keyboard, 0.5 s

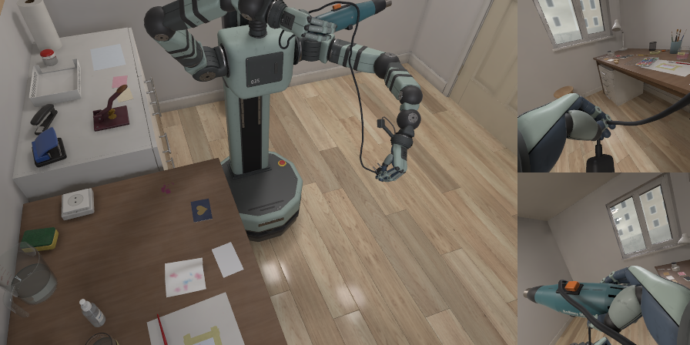R 171 426 869, 95 28 13, 18 -16 -97, 38, tips 4 9 103, 19 59 105, 9 58 106, -9 57 102. L 376 865 758, -58 79 -18, -24 4 97, 0, tips 11 -47 99, 17 -36 103, 4 -31 99, -10 -38 103. Camera 1025, 0 74 67, 100 0 0

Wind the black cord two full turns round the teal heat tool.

R> d53 r4 s125 k4 e13 l3 x15 L> a30 r2 w98 k4 e6 l6
